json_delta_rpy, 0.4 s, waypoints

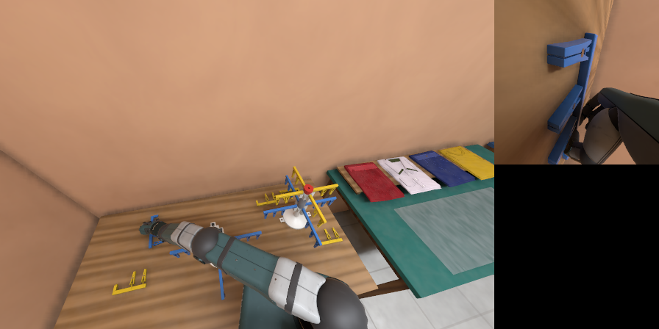R 347 758 6, 73 41 -55, -48 87 0, 2, tips 17 33 107, 18 58 109, 7 43 66. Base. Head 8 46. Camera 20 184 882, 68 9 -72, 13 -99 0

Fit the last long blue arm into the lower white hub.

{"arm": {"position": {"x": 14.7, "y": -9.7, "z": 53.5}, "rotation": {"roll": -0.9, "pitch": 1.9, "yaw": -2.1}, "grip": 0.00, "thumb": {"thumb_x": 2.2, "thumb_y": 14.0, "thumb_z": -8.0}, "index": {"index_x": 3.0, "index_y": -15.0, "index_z": -10.0}, "middle": {"middle_x": 0.0, "middle_y": 0.5, "middle_z": -2.7}}}
